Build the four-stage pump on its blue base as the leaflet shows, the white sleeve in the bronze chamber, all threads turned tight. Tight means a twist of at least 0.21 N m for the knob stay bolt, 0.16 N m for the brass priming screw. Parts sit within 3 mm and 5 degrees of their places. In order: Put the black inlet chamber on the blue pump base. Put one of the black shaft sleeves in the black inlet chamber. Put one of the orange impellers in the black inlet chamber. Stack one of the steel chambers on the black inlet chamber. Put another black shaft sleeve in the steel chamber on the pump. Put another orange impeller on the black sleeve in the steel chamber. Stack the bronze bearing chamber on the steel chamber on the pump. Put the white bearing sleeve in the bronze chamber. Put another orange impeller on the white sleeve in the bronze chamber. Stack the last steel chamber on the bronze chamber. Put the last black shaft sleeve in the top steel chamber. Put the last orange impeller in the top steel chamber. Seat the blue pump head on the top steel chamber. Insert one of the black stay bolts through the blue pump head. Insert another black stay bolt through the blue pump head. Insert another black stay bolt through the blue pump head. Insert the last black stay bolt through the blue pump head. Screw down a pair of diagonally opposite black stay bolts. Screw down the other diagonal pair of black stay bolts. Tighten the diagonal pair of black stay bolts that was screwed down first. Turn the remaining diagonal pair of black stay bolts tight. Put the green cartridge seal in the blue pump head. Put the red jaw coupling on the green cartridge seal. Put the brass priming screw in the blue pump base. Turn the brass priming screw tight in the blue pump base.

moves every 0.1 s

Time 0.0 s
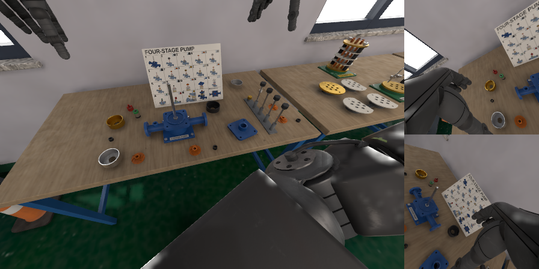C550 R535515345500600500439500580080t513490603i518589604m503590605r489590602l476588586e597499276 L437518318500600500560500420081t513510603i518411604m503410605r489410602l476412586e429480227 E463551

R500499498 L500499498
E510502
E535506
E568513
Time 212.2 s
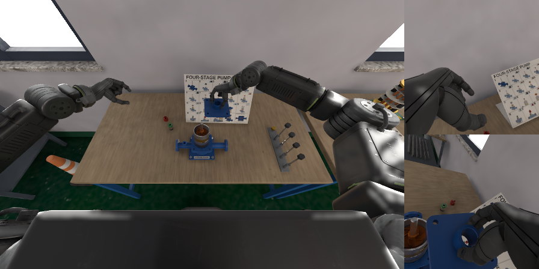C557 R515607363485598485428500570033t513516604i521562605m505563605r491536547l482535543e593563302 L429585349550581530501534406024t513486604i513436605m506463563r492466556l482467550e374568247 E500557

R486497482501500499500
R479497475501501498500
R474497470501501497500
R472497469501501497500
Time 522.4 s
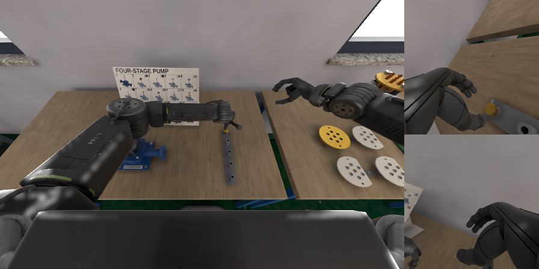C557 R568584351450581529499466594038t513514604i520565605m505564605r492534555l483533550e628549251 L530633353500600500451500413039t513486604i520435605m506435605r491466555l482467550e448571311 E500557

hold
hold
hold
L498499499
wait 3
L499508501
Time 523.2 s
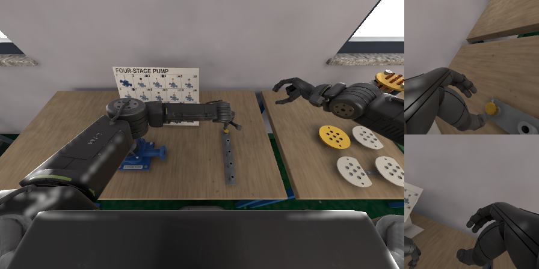C557 R568584351450581529499466594038t513514604i520565605m505564605r492534555l483533550e628549251 L530633353500600500451500413039t513486604i520435605m506435605r491466555l482467550e447572311 E500557

L500517502
L501525502499500499500
L501528502
L500526501
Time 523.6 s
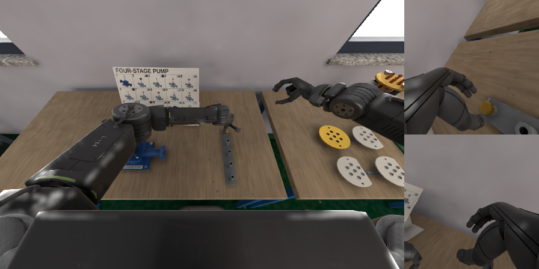C557 R568584351450581529499466594038t513514604i520565605m505564605r492534555l483533550e628549251 L530640354500600499451499413039t513486604i520435605m506435605r491466555l482467550e449575310 E500557

L499523500
L499518499
L499513499
L499508499
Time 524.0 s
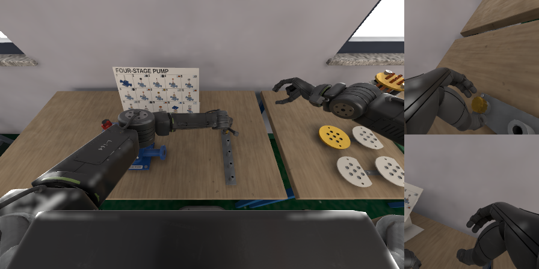C557 R568584351450581529499466594038t513514604i520565605m505564605r492534555l483533550e628549251 L530647355500600499451499413039t513486604i520435605m506435605r491466555l482467550e451579308 E500557

hold
hold
Lt500497500i500503500m500503500
Lt500495500i500505500m500505500
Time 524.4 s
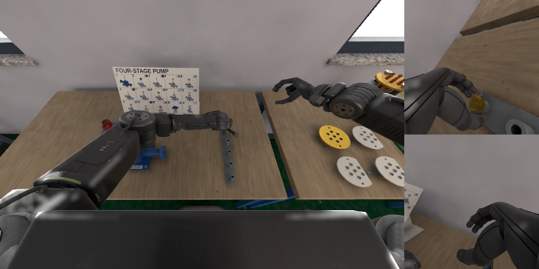C557 R568584351450581529499466594038t513514604i520565605m505564605r492534555l483533550e628549251 L530648355500600499451500413036t513485604i520436605m506436605r491466555l482467550e452580307 E500557

Li500505500
Lt500496500i500506500m500505500
Lt500496500i500506500m500505500
Lt500496500i500506500m500505500
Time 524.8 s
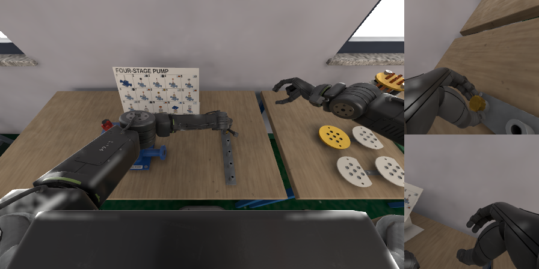C557 R568584351450581529499466594038t513514604i520565605m505564605r492534555l483533550e628549251 L530648355500600499451500413025t513480605i520443606m506443605r491466555l482467550e452580307 E500557

Lt500496500i500506500m500505500
Lt500498500i500501500m500505500
Lt500501500m500505500
Lt500493499i499505499m499502499
Lt501486496i499509497m499505497r500500498l500500498
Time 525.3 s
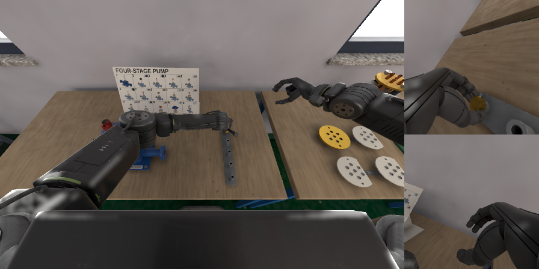C557 R568584351450581529499466594038t513514604i520565605m505564605r492534555l483533550e628549251 L530648355500600499451500413021t513479605i520445606m505446606r491466555l482467550e451580307 E500557

hold
Lt501486496i499509497m500506497r500500498
Lm500506498r500500498l501500498
Li498509498r500500498
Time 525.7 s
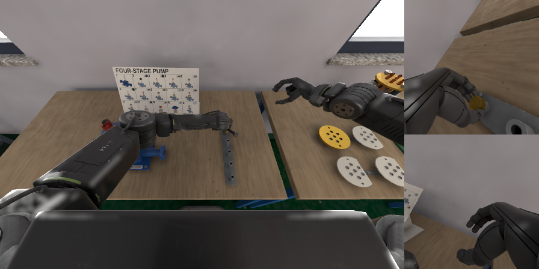C557 R568584351450581529499466594038t513514604i520565605m505564605r492534555l483533550e628549251 L530648355500600499451500413019t513478604i521446605m505446605r492466552l482467547e452580307 E500557

Lr500500498l501500498
hold
Lr500500498l500500498
hold
L499493498
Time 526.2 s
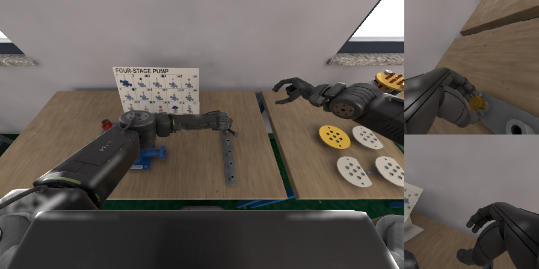C557 R568584351450581529499466594038t513514604i520565605m505564605r492534555l483533550e628549251 L530648355500600499451500413019t513478604i520446606m505446605r492466550l482467545e451580307 E500557

L499482498r500499498l500499498
L499469500e495482508
L499460501
L499452504t502486496r500499499l500499499
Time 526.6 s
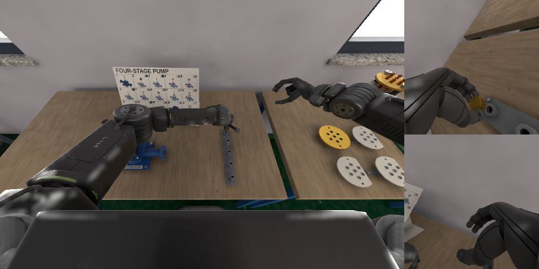C557 R568584351450581529498466594038t513514604i520565605m505564605r492534555l483533550e628549251 L530639355500600500451500413019t513478604i520446606m505446605r492465548l482466543e450576309 E500557

L499445509t502484496i499510497m500507498
L499439513t502482495i498511497m500508497
L499435514t502481494i498512496r500499499e500464510
L499433514e499463508
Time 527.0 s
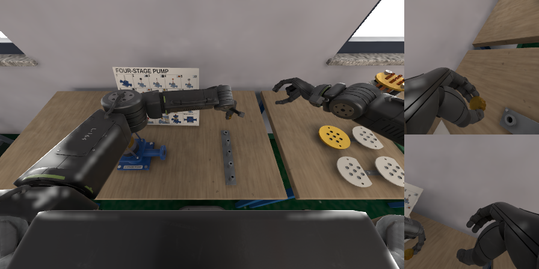C557 R568584351450581529499466594038t513514604i520565605m505564605r492534555l483533550e628549251 L530619359500600500451500413019t513478604i520446606m506447605r492464547l482465543e448566312 E500557

L499432514e502462507
L499432514
L499432515
L499433515
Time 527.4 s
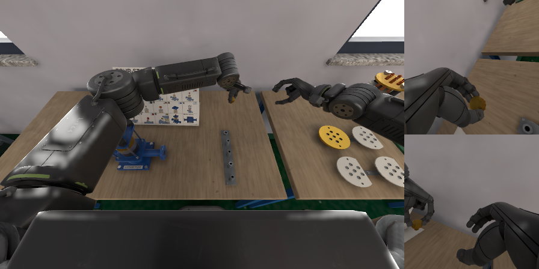C557 R568585351450581529499466594038t513514604i520565605m505564605r492534555l483533550e628549251 L530597365500600499451500413019t513478604i520446606m506447605r492464547l482465543e448554315 E500557

L499436514
L499443512
L499454509
L499468505e508482499
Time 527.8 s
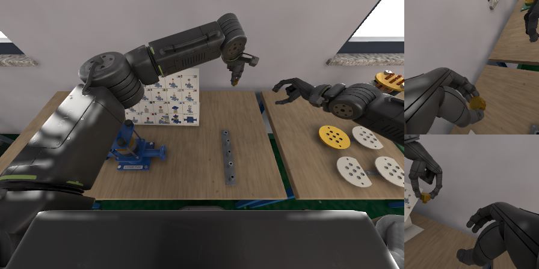C557 R568585351450581529499466594038t513514604i520565605m505564605r492534555l483533550e628549251 L530579369500600499451499413019t513478604i520446606m506447605r492464547l482465543e450545315 E500557

L499482502
hold
hold
hold
hold
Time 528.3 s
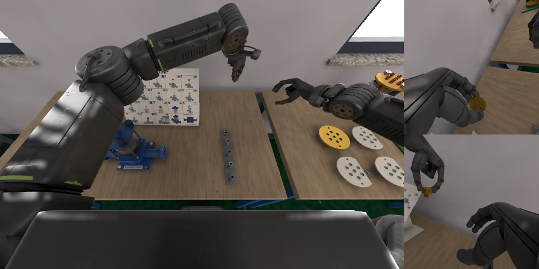C557 R568585351450581529499466594038t513514604i520565605m505564605r492534555l483533550e628549251 L530576370500600499451500413019t513478604i520446606m506447605r492464547l482465543e451542314 E500557

B500502500
B499509500
B499519500
B498530500
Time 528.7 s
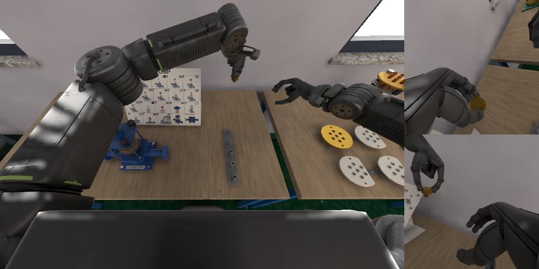C557 R567585351449581529499466594038t513514604i520565605m505564605r492534555l483533550e627549252 L529576370500600499451499413019t513478604i520446606m506447605r492464547l482465543e450542314 E500557

B497540500
B496549500
B496556500
B496562500
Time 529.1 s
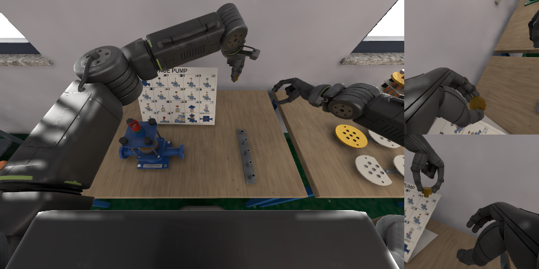C557 R568585351450581529498466594038t513514604i520565605m505564605r492534555l483533550e630549252 L530576370500600499451500413019t513478604i520446606m506447605r492464547l482465543e453542315 E500557

B496566500
B496569500
B495571500
B495571499
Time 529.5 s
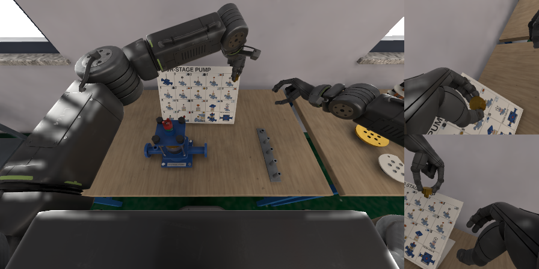C557 R568585351450581529498466594038t513514604i520565605m505564605r492534555l483533550e631549252 L530576369500600499451500413019t513478604i520446606m506447605r492464547l482465543e455542315 E500557

B495568499
B496564500
B496559500
B496553500
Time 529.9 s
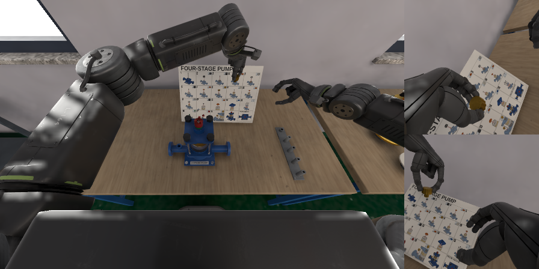C557 R569585351450581529499466594038t513514604i520565605m505564605r492534555l483533550e631549252 L531576370500600499451500413019t513478604i520446606m506447605r492464547l482465543e455542315 E500557

B497545500
B498536500
B498526500
B498516500
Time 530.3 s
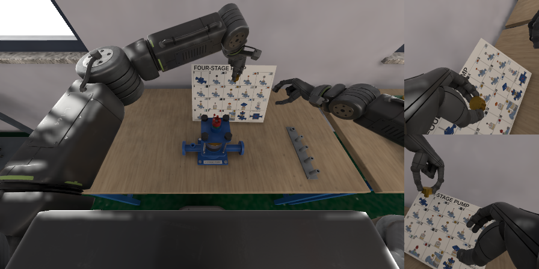C557 R569585351450582529498466594038t513514604i520565605m505564605r492534555l483533550e630549251 L531576370501600499451500413019t513478604i520446606m506447605r492464547l482465543e454542315 E500557

hold
hold
hold
hold
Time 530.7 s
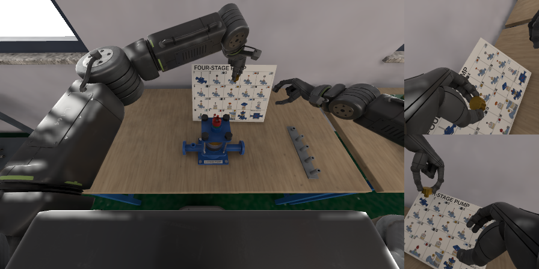C557 R568585351449581529499466594038t513514604i520565605m505564605r492534555l483533550e627549251 L530576370500600499451499413019t513478604i520446606m506447605r492464547l482465543e451542314 E500557

hold
hold
hold
hold
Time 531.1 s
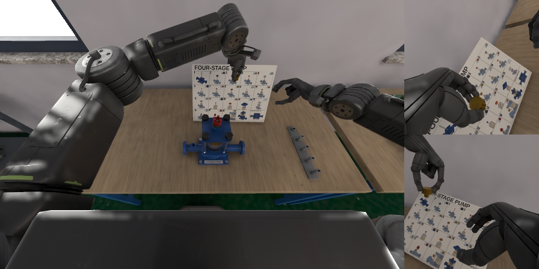C557 R568585351450581529498466594038t513514604i520565605m505564605r492534555l483533550e628549251 L530576370500600499451500413019t513478604i520446606m506447605r492464547l482465543e451542314 E500557

hold
hold
hold
hold
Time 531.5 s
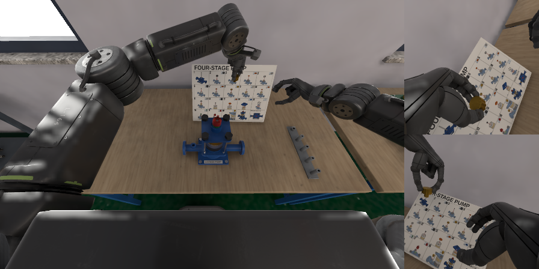C557 R568585351450581529499466594038t513514604i520565605m505564605r492534555l483533550e628549251 L530576370500600499451500413019t513478604i520446606m506447605r492464547l482465543e451542314 E500557

L496487496
L493476492e493481498
L480472481500499500500e476469497
L467477468500498500500e458467495
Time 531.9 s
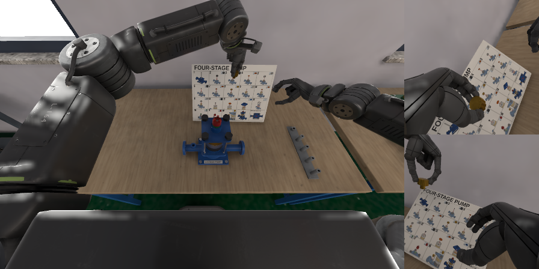C557 R568585351449581529499466594038t513514604i520565605m505564605r492534555l483533550e627549251 L527570366500600500452500412019t513478604i520446606m506447605r492464547l482465543e448537314 E500557

L455486457500498500500e444469491
L449493451500498500500t503481494e440473487
L446498449499498500500e440479483
L446500449499497501500e443477478
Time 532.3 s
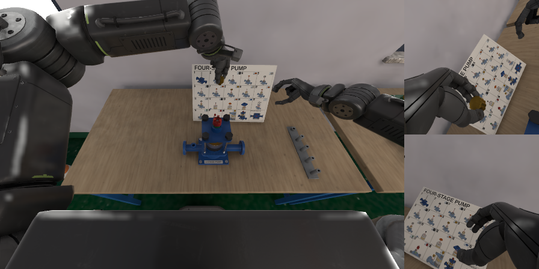C557 R568585351450581529498466594038t513514604i520565605m505564605r492534555l483533550e628549251 L511567351501600501454502411019t513478604i520446606m506447605r492464547l482465543e429527310 E500557

L447503449e445483476
L448507449498497501500e448490475
L451519452e451503477
L456531457498498500500
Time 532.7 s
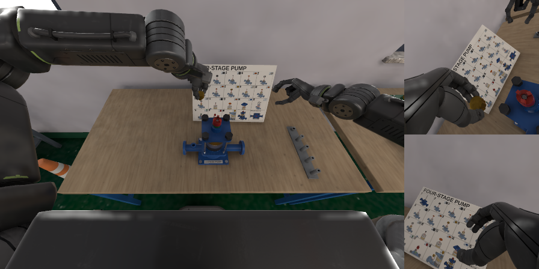C557 R568585351449581529499466594038t513514604i520565605m505564605r492534555l483533550e628549252 L495571335501600501457501410019t513478604i520446606m506447605r492464547l482465543e411524302 E500557

L466547467
L476558477499499501500
L486566486e491535503
L493569492e500538507
